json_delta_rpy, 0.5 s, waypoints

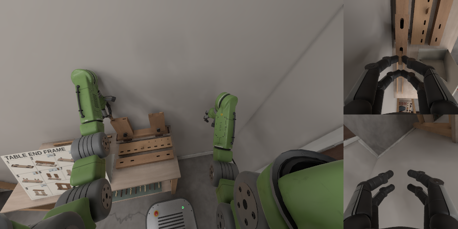R 532 -357 1067, 32 -12 -94, 55 83 8, 29, tips 18 -23 147, 18 22 146, -18 23 146, -18 -23 147. L 627 298 1133, 1 5 -100, -100 0 -1, 2, tips 18 8 147, 18 -11 146, -18 -5 146, -18 6 146. Base. Camera 113 -14 1663, 65 -11 -75, -17 -98 0

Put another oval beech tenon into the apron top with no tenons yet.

{"right": {"position": {"x": -1.0, "y": -0.3, "z": 0.5}, "rotation": {"roll": 0.1, "pitch": 0.0, "yaw": 0.0}, "grip": 0.24, "thumb": {"thumb_x": 0.5, "thumb_y": -0.8, "thumb_z": -0.6}, "index": {"index_x": 0.0, "index_y": -0.1, "index_z": -0.5}, "middle": {"middle_x": 0.0, "middle_y": -0.1, "middle_z": 0.0}, "ring": {"ring_x": 0.0, "ring_y": 0.0, "ring_z": -0.1}}, "left": {"position": {"x": -1.7, "y": -2.7, "z": -2.7}, "rotation": {"roll": -0.7, "pitch": -0.3, "yaw": -0.1}, "grip": 0.00, "thumb": {"thumb_x": 0.0, "thumb_y": -14.2, "thumb_z": -6.9}, "index": {"index_x": 0.0, "index_y": 20.7, "index_z": -9.7}, "middle": {"middle_x": 0.0, "middle_y": 17.6, "middle_z": -8.9}, "ring": {"ring_x": 0.0, "ring_y": -17.7, "ring_z": -9.1}}}
